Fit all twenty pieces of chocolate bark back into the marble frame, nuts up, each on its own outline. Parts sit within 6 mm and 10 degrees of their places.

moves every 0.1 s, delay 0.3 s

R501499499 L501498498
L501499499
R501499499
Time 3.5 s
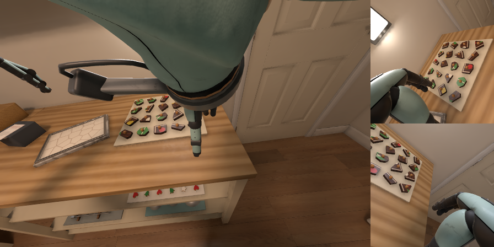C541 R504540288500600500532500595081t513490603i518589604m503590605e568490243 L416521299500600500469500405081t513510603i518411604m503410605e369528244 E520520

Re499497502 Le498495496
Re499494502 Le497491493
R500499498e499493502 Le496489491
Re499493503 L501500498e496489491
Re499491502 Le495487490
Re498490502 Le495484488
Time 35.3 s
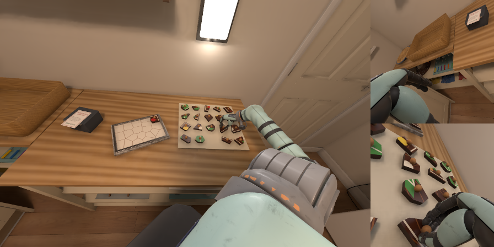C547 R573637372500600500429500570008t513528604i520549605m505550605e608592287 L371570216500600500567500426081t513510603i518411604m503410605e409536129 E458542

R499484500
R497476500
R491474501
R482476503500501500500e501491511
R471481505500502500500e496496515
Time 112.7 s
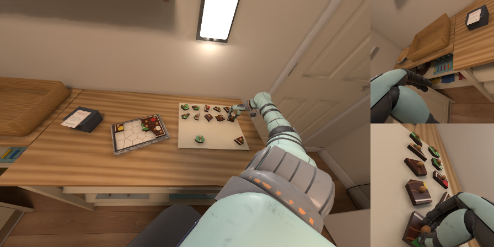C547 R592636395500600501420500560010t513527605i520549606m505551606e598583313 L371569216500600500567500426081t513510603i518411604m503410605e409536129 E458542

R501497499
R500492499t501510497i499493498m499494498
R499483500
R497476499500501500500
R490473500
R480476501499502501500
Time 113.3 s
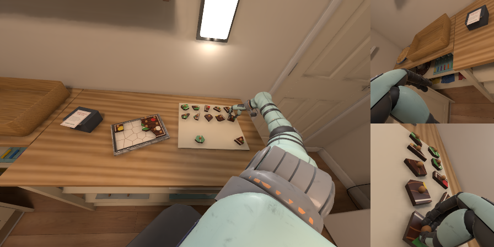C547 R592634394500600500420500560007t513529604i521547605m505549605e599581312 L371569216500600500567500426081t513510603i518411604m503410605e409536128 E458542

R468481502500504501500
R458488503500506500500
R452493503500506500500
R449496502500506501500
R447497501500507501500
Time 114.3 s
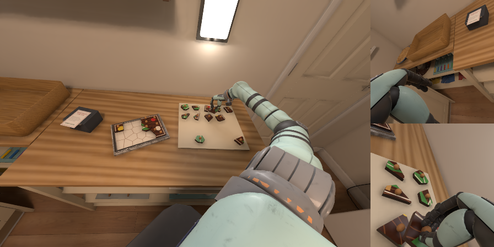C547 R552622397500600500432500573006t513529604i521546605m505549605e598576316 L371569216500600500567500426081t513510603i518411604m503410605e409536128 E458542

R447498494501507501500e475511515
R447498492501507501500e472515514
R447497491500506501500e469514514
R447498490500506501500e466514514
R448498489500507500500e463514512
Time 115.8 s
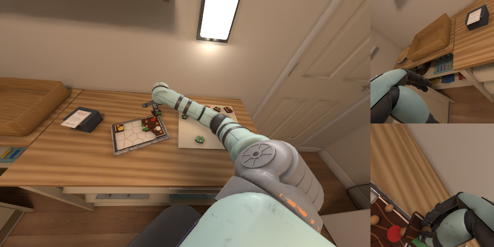C547 R464622381500600499466501594006t513529604i521546605m505549605e538592331 L371569216500600500567500426081t513510603i518411604m503410605e410537128 E458542

R472507486500504500500
R482507490
R491506495501501501500
R497504498500501501500
hold
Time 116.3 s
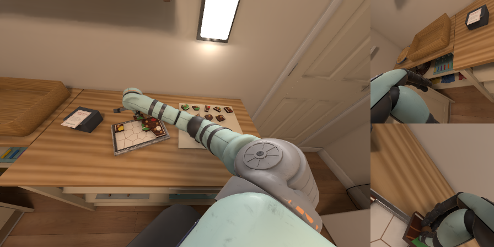C547 R444626372500600500474500597006t513529604i521546605m505549605e521592327 L371570215500600500567500426081t513510603i518411604m503410605e410537128 E458542

hold
hold
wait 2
R502499500
Rt500510497i498495498
R502499500
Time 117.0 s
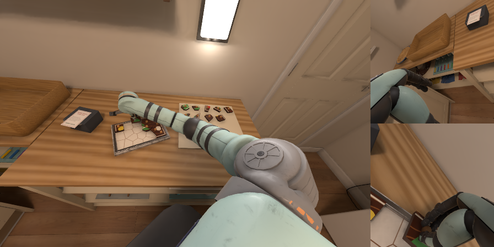C547 R442628371500600500475500597006t513529604i521546605m505549605e519593326 L371570215500600500567500426081t513510603i518411604m503410605e410537128 E458542

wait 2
R501502499500497500500
R500506499500494500500
R501508499500495500500
R502508499
R501507500
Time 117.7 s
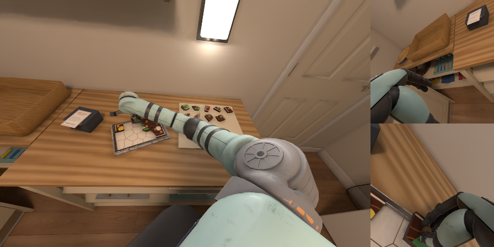C547 R442629371500600500472500596006t512529604i520547605m505549605e520593326 L371570215500600500567500426081t513510603i518411604m503410605e410537128 E458542

R501507500
R502505500
R502503501
R503502502
R503501503
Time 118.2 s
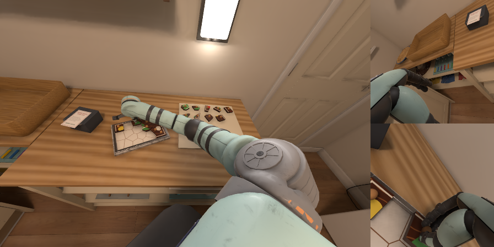C547 R442634371500600500469500595006t512529604i520547605m505549605e521594325 L371570215500600500567500426081t513510603i518411604m503410605e410537128 E458542

hold
R502499501
hold
hold
Rt500505498i499498499m500498499
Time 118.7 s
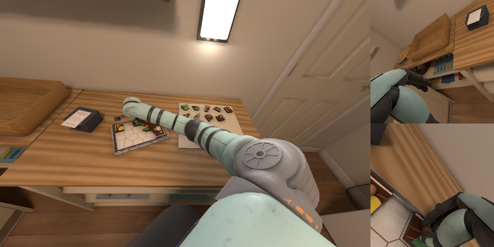C547 R442636372500600500469500595007t512528604i520547605m505549605e521594326 L371570216500600500567500426081t513510603i518411604m503410605e410537128 E458542

Rt499500500i500499500m500499500
Rt500499500i500501500m500501500
Rt500498500i500502500m500502500
Rt500498500i500503500m500503500
Rt500497500i500503500m500503500
Rt500493500i500510500m500507500
Rt500492500i500511500
Rt500492500i500511500
Rt500494500i500507500m501502500
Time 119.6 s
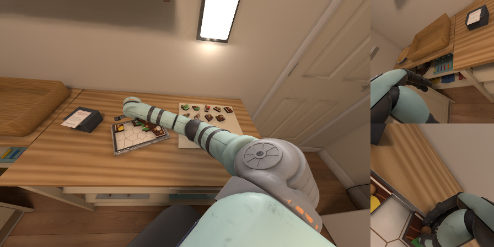C547 R443636372500600500469500595015t512525604i520551605m505553605e521594326 L371570216500600500567500426081t513510603i518411604m503410605e410537128 E458542

R501496500
R501491500t501500500i500499500
R502484500t500503500i500496500
R503478501500499500500t500504500e502492507
R507477504500496500500
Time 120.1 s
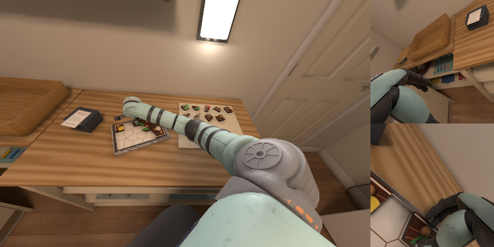C547 R443634372500600500469500595031t512517604i520562605m506557605e521594326 L371570215500600500567500426081t513510603i518411604m503410605e410537128 E458542

R513478509500493500500
R520483514500490500500
R526489518500487500500
R530494520500484500500
R533497520500483501500
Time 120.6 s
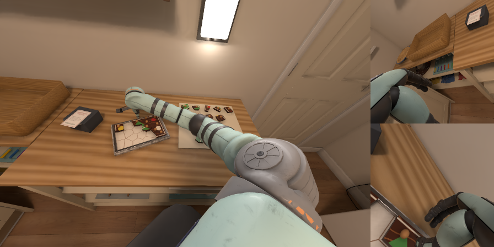C547 R448623376500600500460500592025t513520604i520558605m506558605e528590331 L371569215500600500567500426081t513510603i518411604m503410605e410537128 E458542

R535499519500483500500
R536498518500483500500
R537498516500483500500
R538499514500483500500
R538499512499483500500
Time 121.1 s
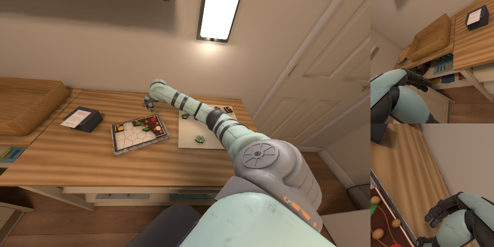C547 R465622387500600500433500575025t513520604i520558605m506558605e546587334 L371569215500600500567500425081t513510603i518411604m503410605e410537128 E458542

R538499509499482500500
R539499507500482500500
R540499506500483500500
R539499504500483500500
R539500502500482500500
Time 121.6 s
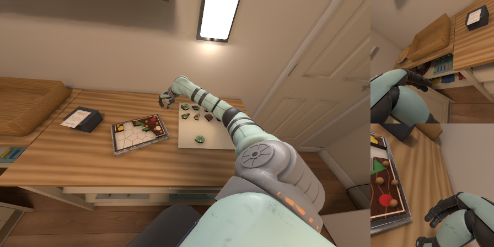C547 R486622393500600500412500548025t513520604i520558605m506558605e561583334 L371569215500600500567500425081t513510603i518411604m503410605e410537128 E458542

R538502501500483500500
R536504499500485499500
R530508497500487499500
R523511497499489500500
R516512498499493500500
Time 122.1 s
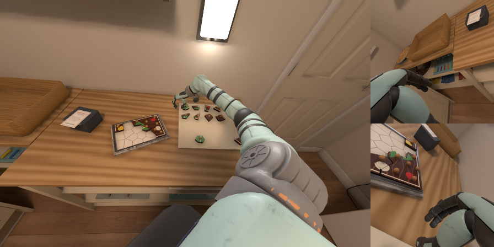C547 R507624394500600501402499518025t513520604i520558605m506558605e571582332 L371569215500600500567500426081t513510603i518411604m503410605e409537128 E458542

R509510499500496499500
R504506499
R502502498
hold
hold
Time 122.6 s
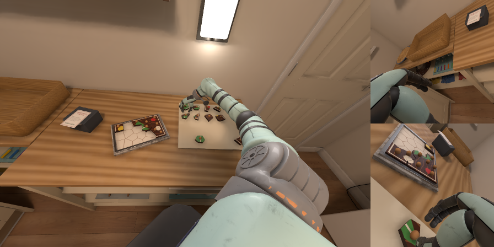C547 R514630393500600500400500506025t513520604i520558605m506558605e571583330 L371569216500600500567500426081t513510603i518411604m503410605e409536128 E458542

hold
hold
hold
R499498499
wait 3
R501505500
